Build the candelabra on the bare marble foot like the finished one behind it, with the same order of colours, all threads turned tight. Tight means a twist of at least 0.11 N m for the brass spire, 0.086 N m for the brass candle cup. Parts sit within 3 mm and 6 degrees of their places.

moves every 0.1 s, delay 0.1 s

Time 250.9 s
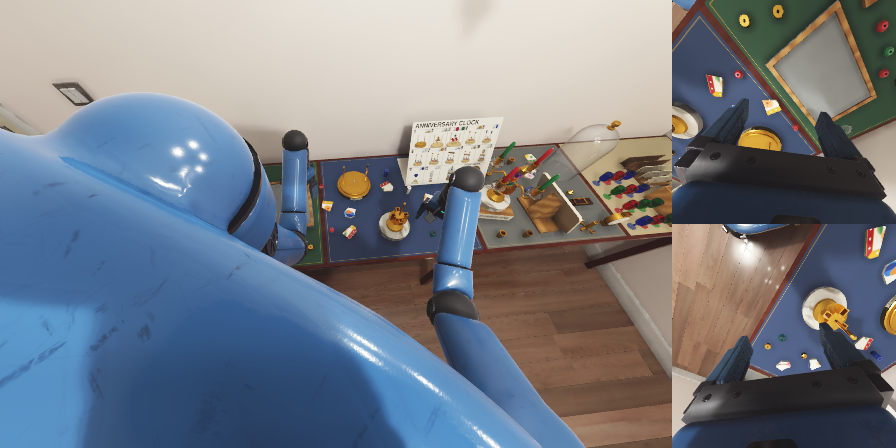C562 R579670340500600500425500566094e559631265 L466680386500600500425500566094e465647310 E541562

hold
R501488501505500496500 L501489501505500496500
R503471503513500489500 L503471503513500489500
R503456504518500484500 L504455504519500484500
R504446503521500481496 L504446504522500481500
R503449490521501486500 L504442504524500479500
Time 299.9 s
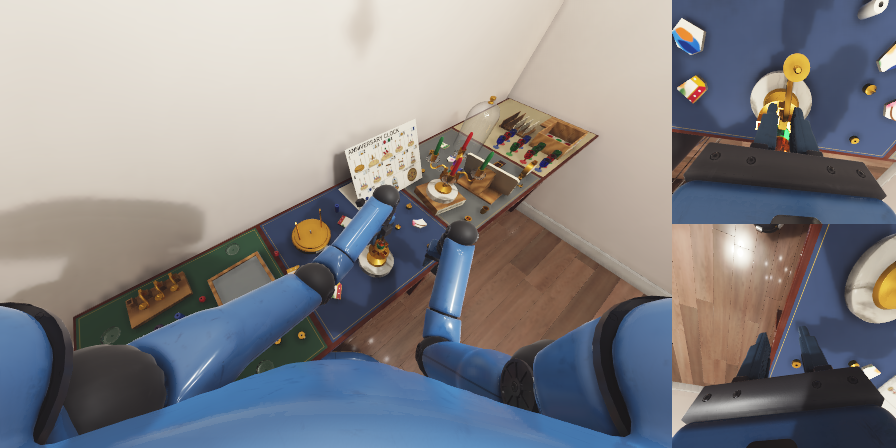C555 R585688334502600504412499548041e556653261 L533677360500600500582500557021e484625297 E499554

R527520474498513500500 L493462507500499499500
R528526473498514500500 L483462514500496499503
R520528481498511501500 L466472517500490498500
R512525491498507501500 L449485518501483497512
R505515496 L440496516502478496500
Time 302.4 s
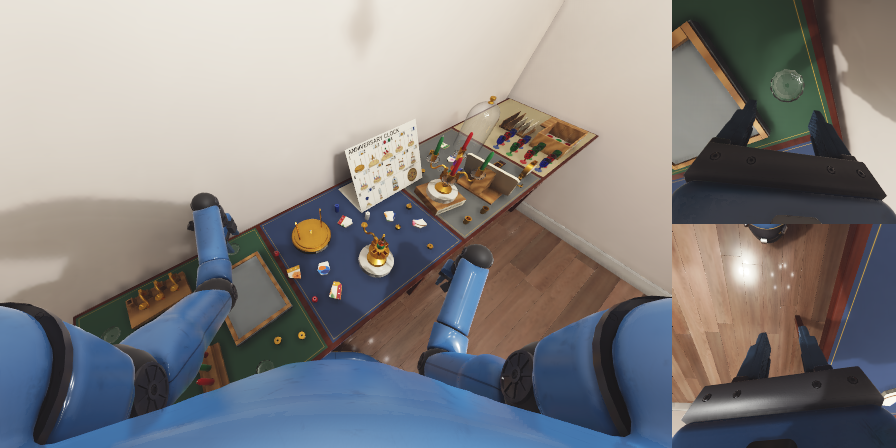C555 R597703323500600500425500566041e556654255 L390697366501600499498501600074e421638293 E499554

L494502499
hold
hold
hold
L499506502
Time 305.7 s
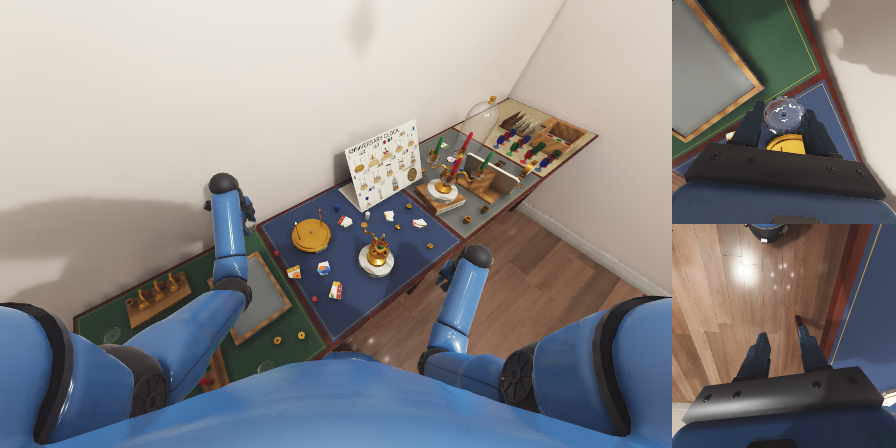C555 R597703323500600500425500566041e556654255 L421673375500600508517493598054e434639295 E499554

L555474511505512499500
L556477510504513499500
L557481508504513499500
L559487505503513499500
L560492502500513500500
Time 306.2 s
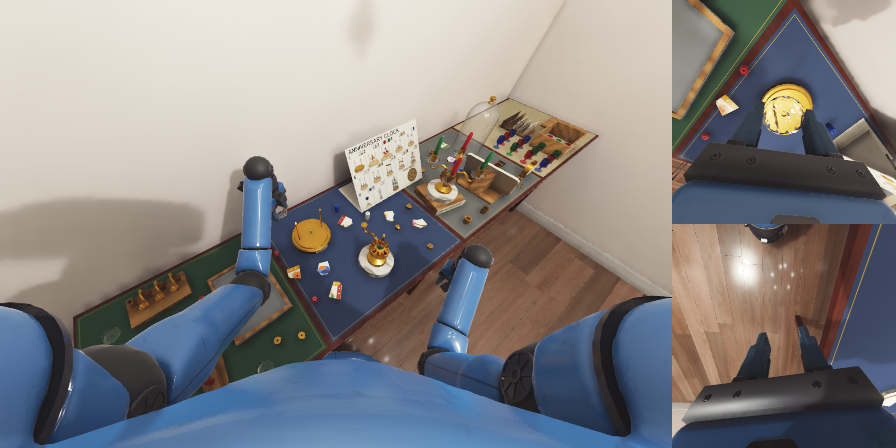C555 R597703323500600500425500566041e556654255 L452661380504599516540484590054e447637299 E499554

L560496500498513501500
L561498498498513501500
L560500495497513501500
L560499493496513501500
L560499491495512502500
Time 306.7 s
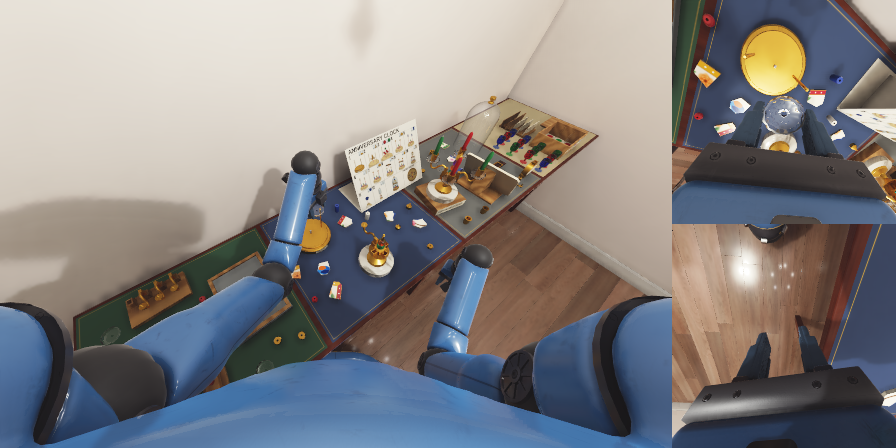C555 R597703323500600500425500566041e556654255 L486659378505599510562489577054e462631303 E499554

L559499490496512502500
L559500489496512502500
L557500488496511503500
L549501489498510503500
L537502490499508501500
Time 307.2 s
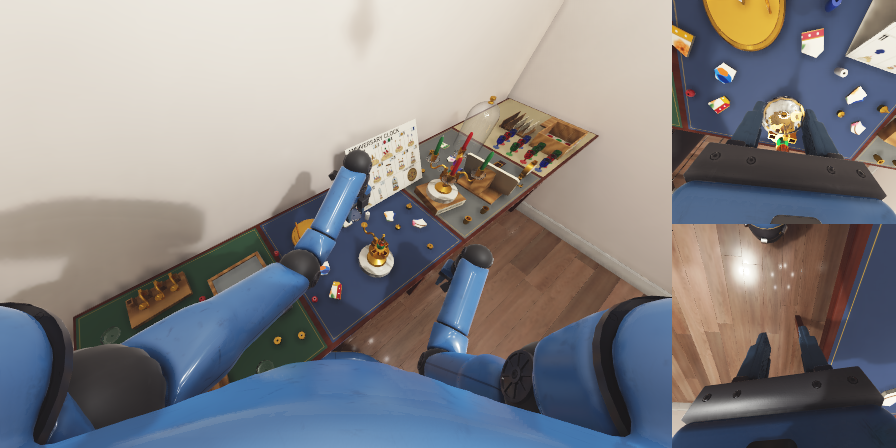C555 R597703323500600500425500566041e556654255 L519659372500600501579499562054e480620305 E499554

L520502494499504500500
L505500499500501500500
hold
L499500500
hold
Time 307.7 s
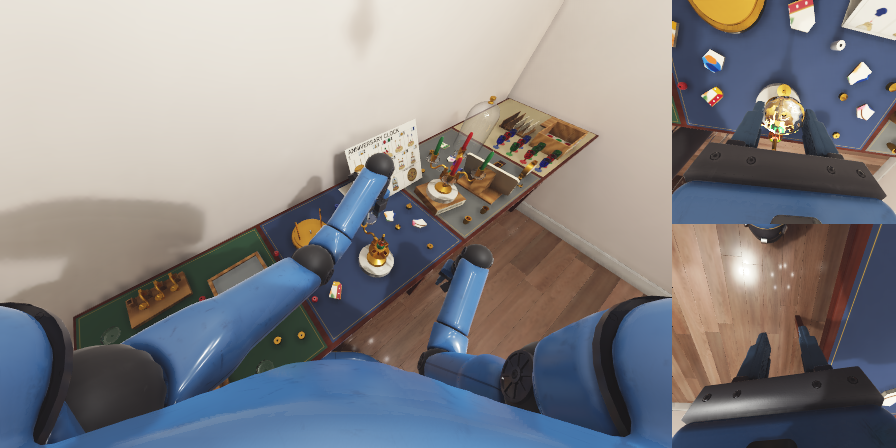C555 R597703323500600500425500566041e556654255 L527660370500600500582500557054e483618305 E499554

hold
L497506503
L493513507
L493515507
L496514504
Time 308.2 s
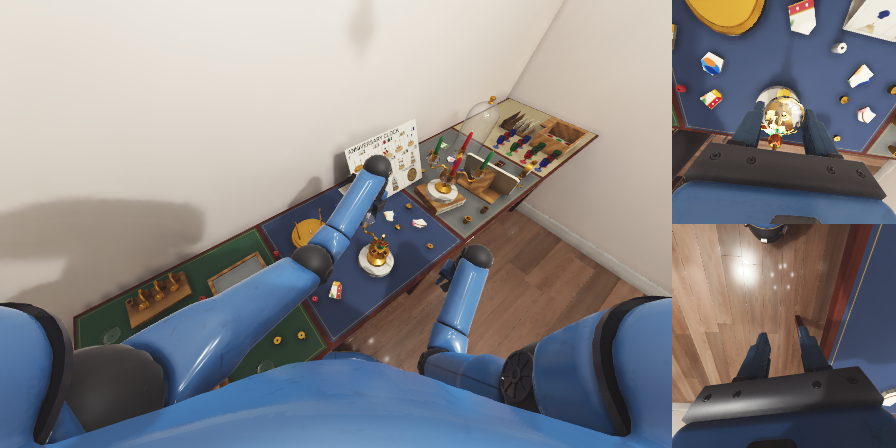C555 R597703323500600500425500566041e556654255 L525664372500600500582500557054e482618306 E499554

L498511502
L500507500
L500505499
L500507499
L500508499
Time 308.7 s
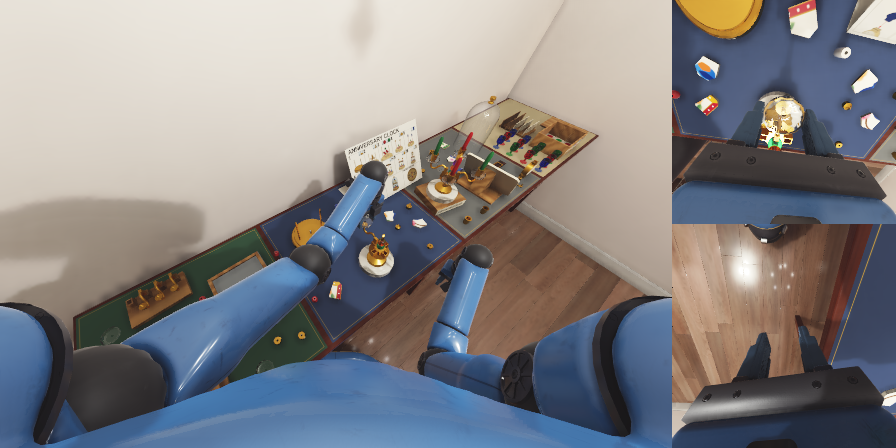C555 R597703323500600500425500566041e556654255 L524669373500600500582500557054e481619306 E499554

L500508499
hold
L500501500
hold
L500500499
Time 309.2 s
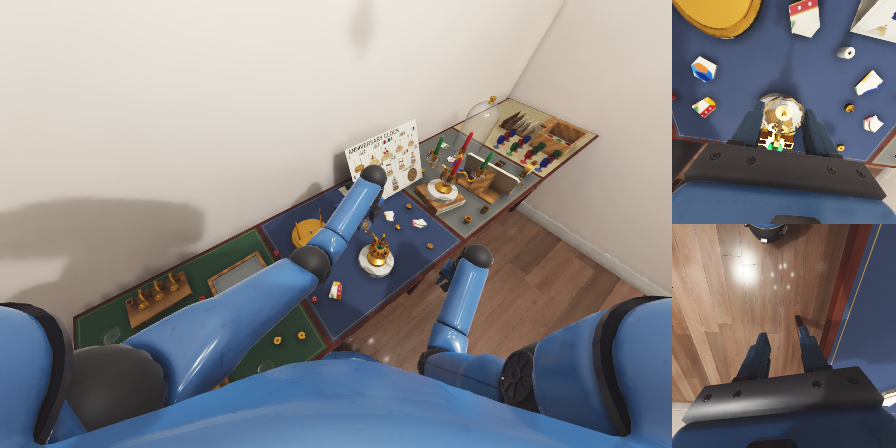C555 R597703323500600500425500566041e556654255 L524672373500600500582500557054e481619305 E499554

L500500499500500500514
hold
hold
hold
hold
hold
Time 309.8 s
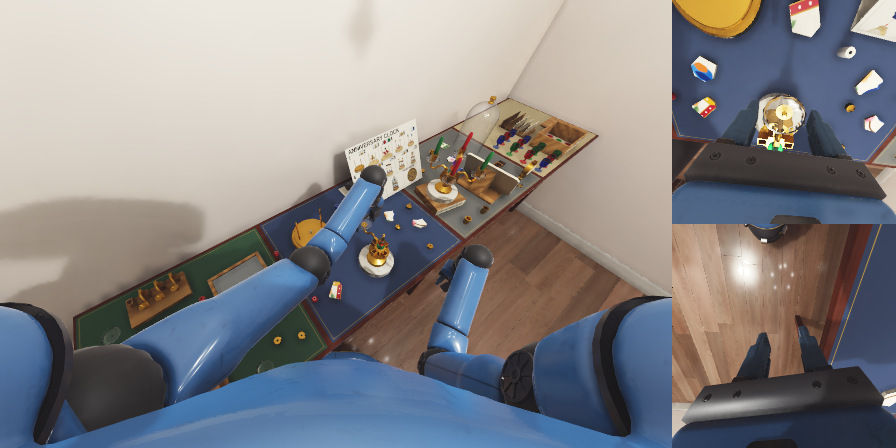C555 R597703323500600500425500566041e556654255 L524672372500600500582500557068e481619305 E499554

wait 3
L500485500
L497472500500498500500
L481472496502488499500
L463481491503477497497
L451495488503470496500
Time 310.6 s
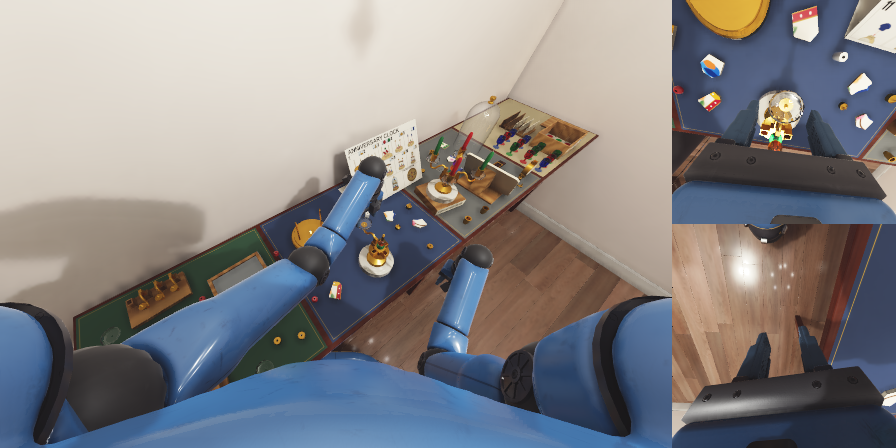C555 R597703323500600500425500566041e556654255 L518662371501600503574497567068e475625302 E499554

L445508486504466495500
L443515484504464495500
L444517482503465496495
L444517481501465497500
L445516480500465497500
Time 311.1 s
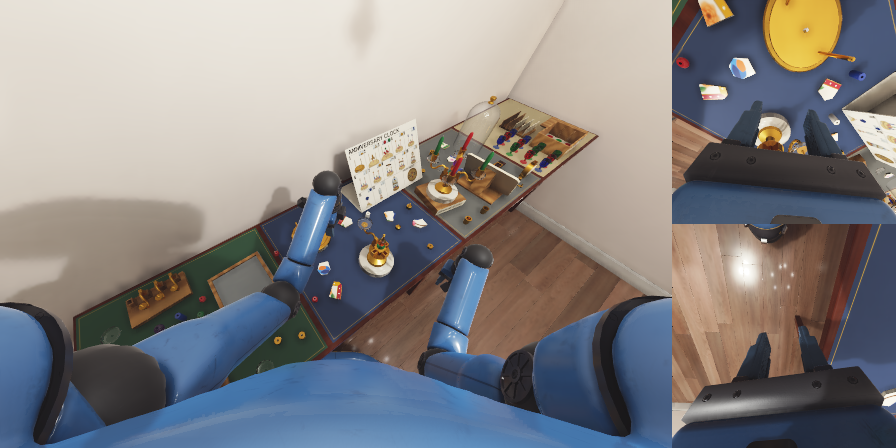C555 R597703323500600500425500566041e556654255 L489667363506599512517487598060e457643286 E499554

L444515478500465497500
L444514477500465498495
L445514476499464498500
L446513475498463499500
L446512474498463499500
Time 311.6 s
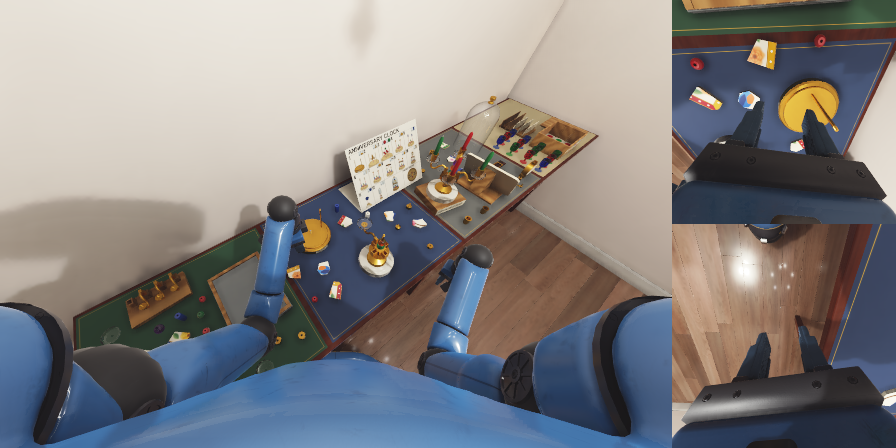C555 R597703323500600500425500566041e556654255 L457675351502599514449489586055e445651269 E499554

L446512474498463499496
L447511474498462500500
L449510474498462500497
L450510474498463501500
L450510474498463501500
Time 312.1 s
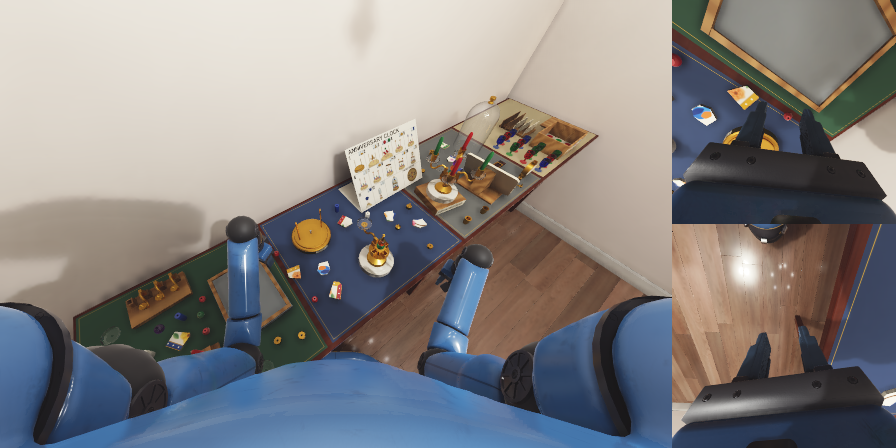C555 R597703323500600500425500566041e556654255 L428681337495599510405492530048e440654257 E499554

L451509474499463501500
L452508473500462502500
L452507473501462503500
L453507474502463503500
L453507473503463504500
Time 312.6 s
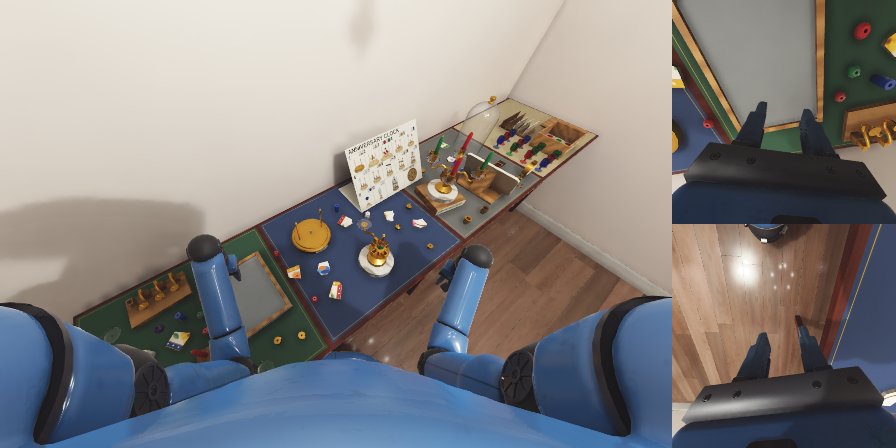C555 R597703323500600500425500566041e556654255 L401686322488599504409490459048e439654251 E499554

L452507472503463504500
L452507473504463504500
L452506473504463505500
L451506471504463506500
L450508470505463506500
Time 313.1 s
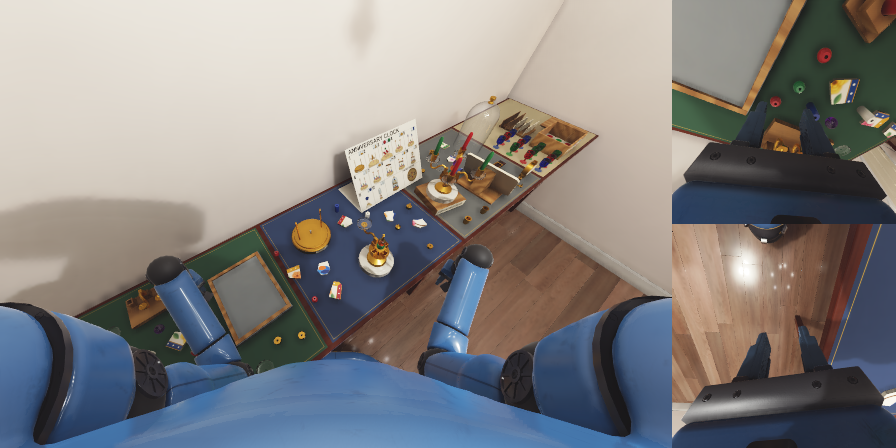C555 R597703323500600500425500566041e556654255 L374690306480598499460491409048e437654250 E499554

L449511469505464506500
L449512470504465506500
L456512476503470506500
L465509483503476505500
L480505491502487503500
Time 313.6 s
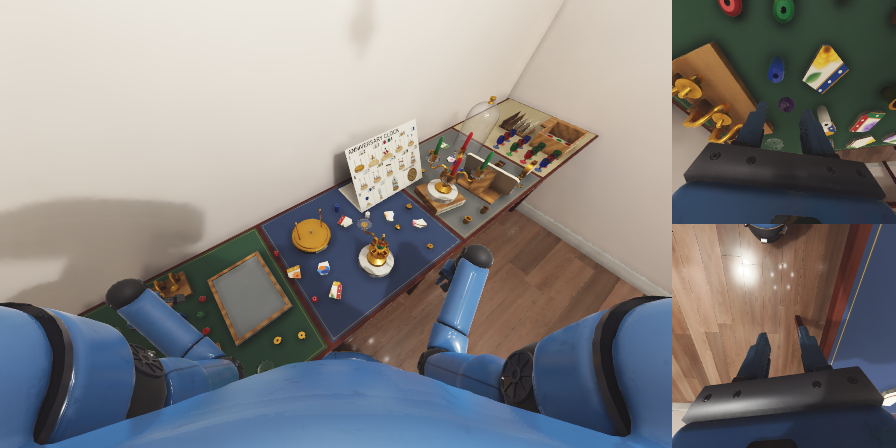C555 R597703323500600500425500566041e556654255 L349696291473596492524498403048e430653253 E499554

hold
hold
hold
L500500500500500500500
hold
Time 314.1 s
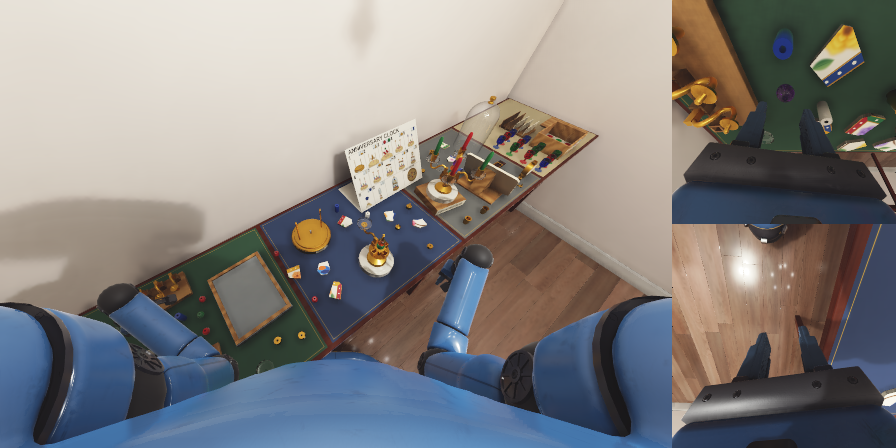C555 R597703323500600500425500566041e556654255 L345697290472596491531500405048e429653253 E499554

L500503500
L500509500
L500515500
L500518500
L500518500500499501500
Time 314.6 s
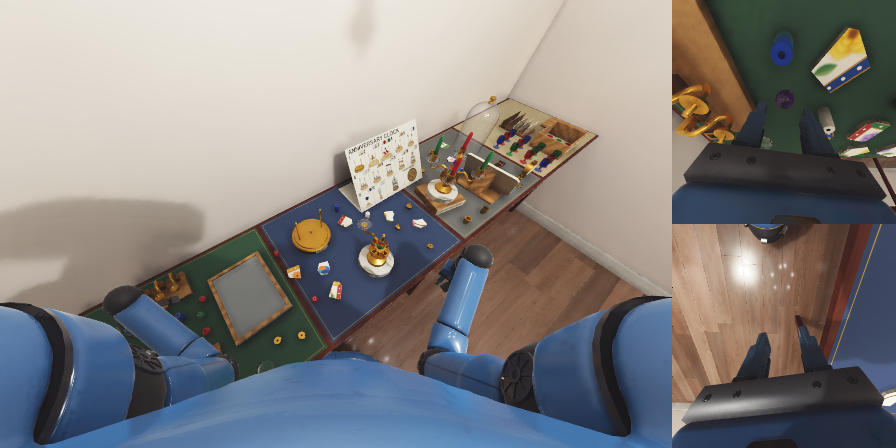C555 R597703323500600500425500566041e556654255 L345703290472596491531500405048e429653253 E499554

L500517500
L500514500
L500509500
L500504500
hold
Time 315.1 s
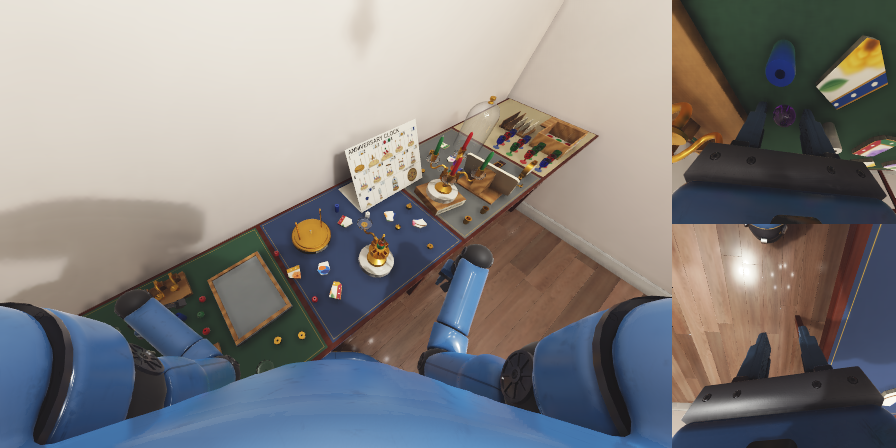C555 R597703323500600500425500566041e556654255 L345709290471595491531500405048e430653252 E499554

hold
L500500500500500500478
hold
hold
hold
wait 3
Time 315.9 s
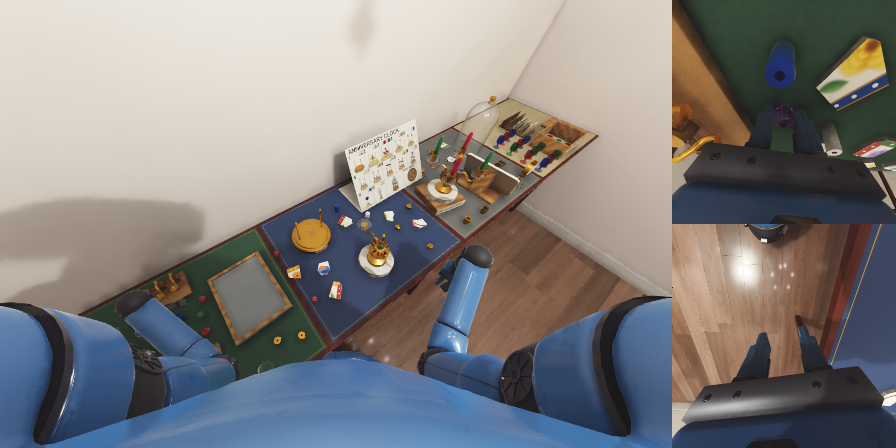C555 R597703323500600500425500566041e556654255 L345710290471595491531500405029e430653252 E499554

hold
L500483499
L501466500500501499500
L505458503500503499500
L513457507499506499500
L530465515499512497500
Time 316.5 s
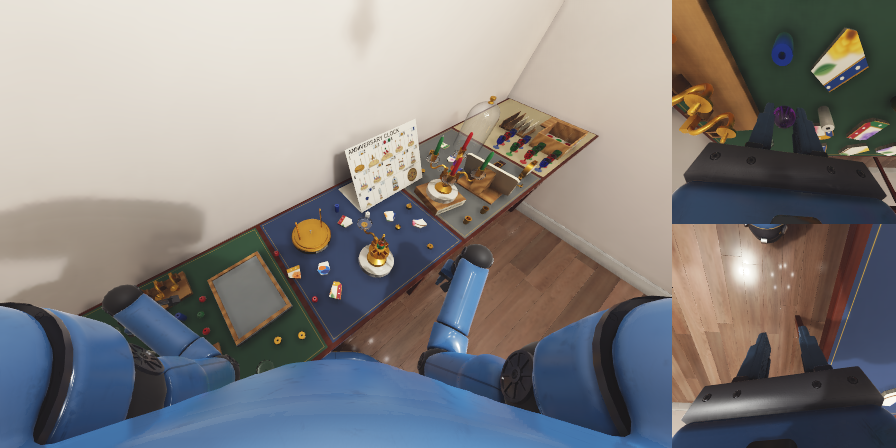C555 R597703323500600500425500566041e556654255 L347695291472596492528500404029e430653253 E499554

L546476523499519495500
L554485526499524494500
L557490527499527494500
L557492527499528495500
L557493527499529495500
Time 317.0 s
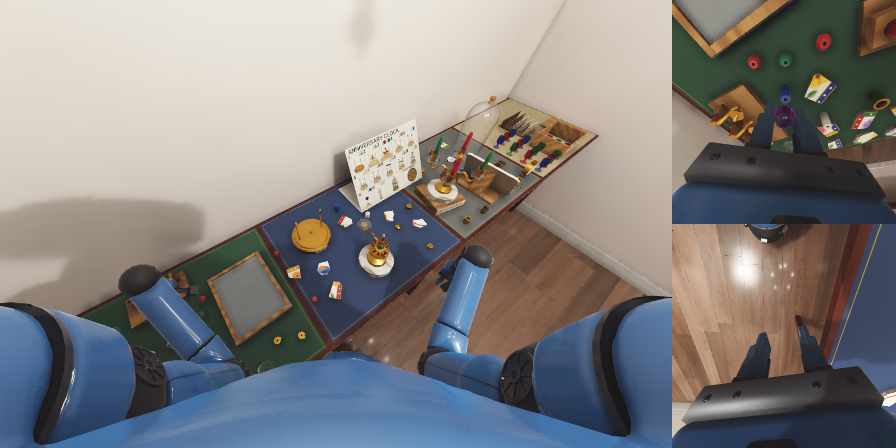C555 R597703323500600500425500566041e556654255 L374684303478598500487497401029e439654248 E499554

L558494526500531495500
L559494526501532495500
L559492526501533495500
L559492525502533496500
L560492524503534496500
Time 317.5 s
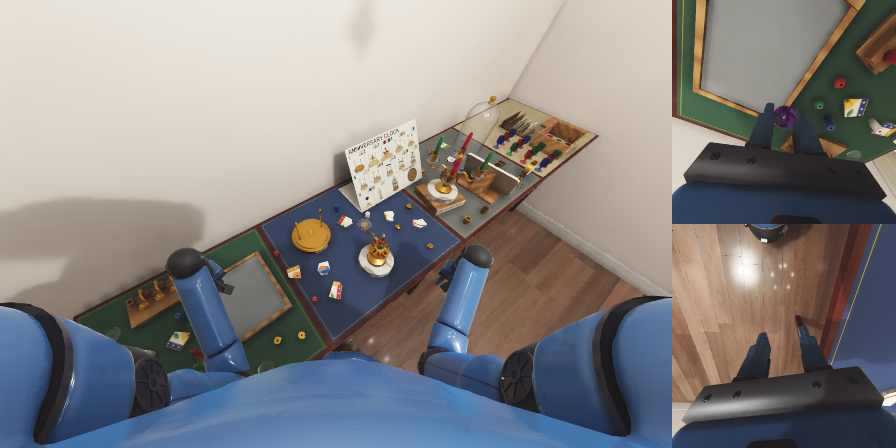C555 R597703323500600500425500566041e556654255 L406679318488599510433500426029e442655245 E499554

L560491524504534496500
L560490524504533497500
L560490523504533497500
L560490522504533497500
L560489521505532498500
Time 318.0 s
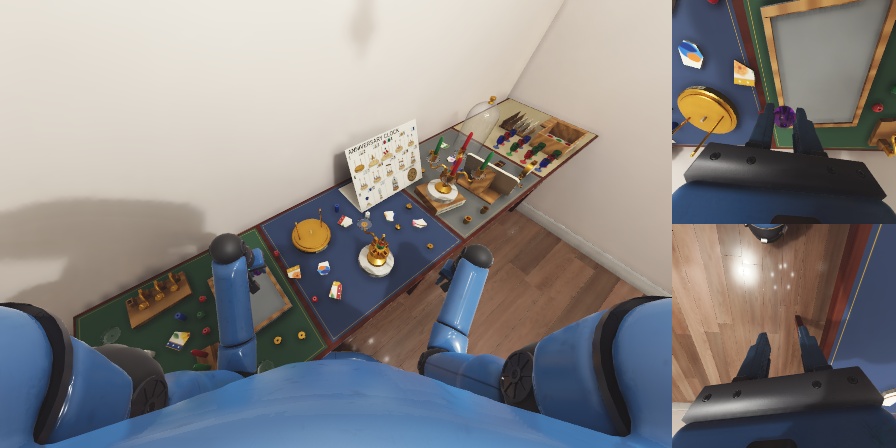C555 R597703323500600500425500566041e556654255 L439674330503598520402507480029e442654249 E499554

L561488520505531498500
L562488519504530497500
L561488518504529498500
L560487517504529499500
L561486516504528499500
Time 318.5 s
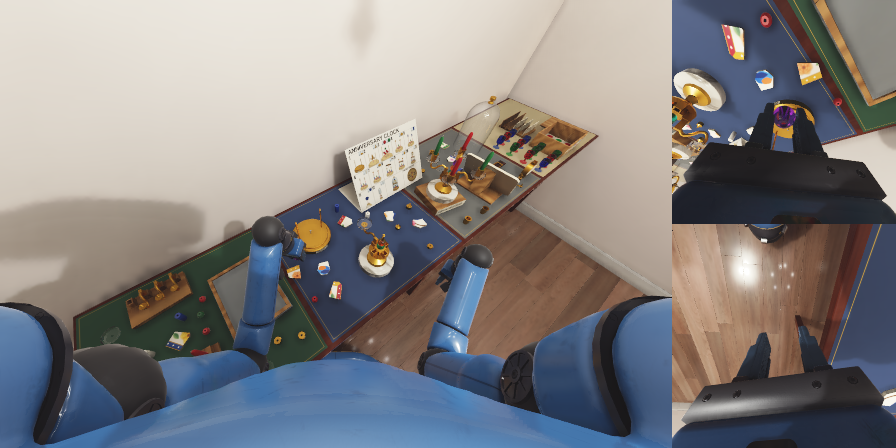C555 R597703323500600500425500566041e556654255 L472667340517596521408509537029e447653263 E499554

L561486516503526499500
L561486515503525499500
L561485514503524500500
L561485513502523500500
L561486512502522500500
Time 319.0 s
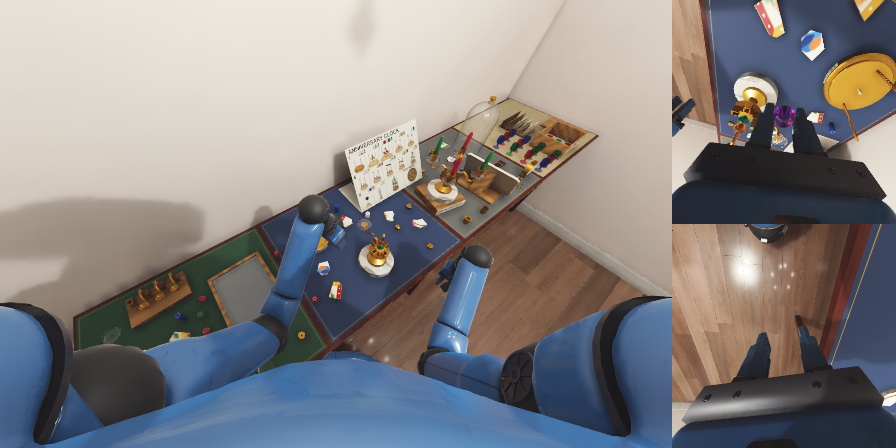C555 R597703323500600500425500566041e556654255 L505660348526595516436505576029e461645280 E499554

L561487512503521501500
L559490511503519501500
L551494509502516501500
L540498507502512501500
L522500504501506501500
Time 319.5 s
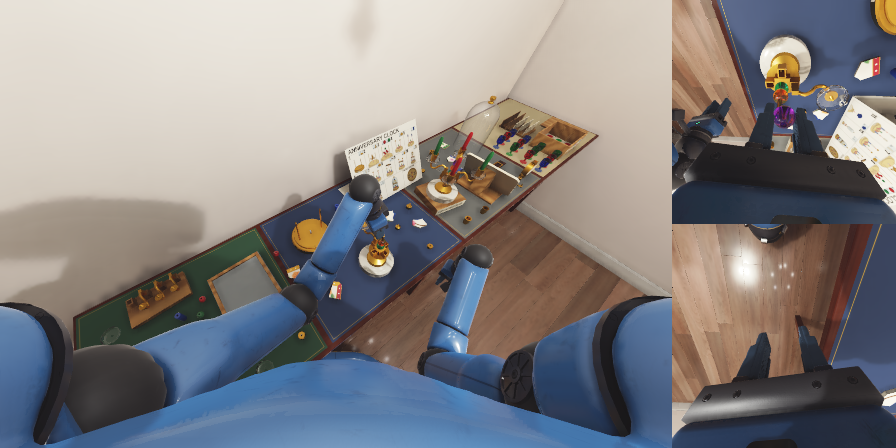C555 R597703323500600500425500566041e556654255 L535655353528595509466501594029e477634291 E499554

L507500502
hold
hold
hold
hold
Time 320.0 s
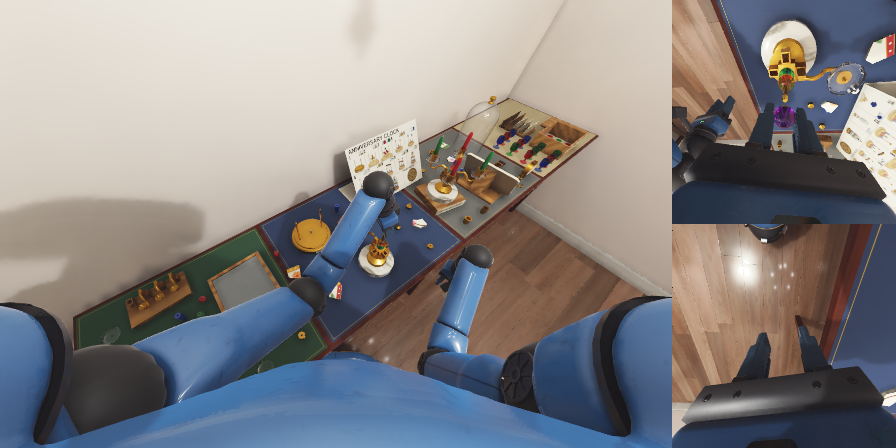C555 R597703323500600500425500566041e556654255 L539655354528596509469500595029e479633292 E499554

L499504499
L498508498501500500500
L498507498
L500506499
L501506500
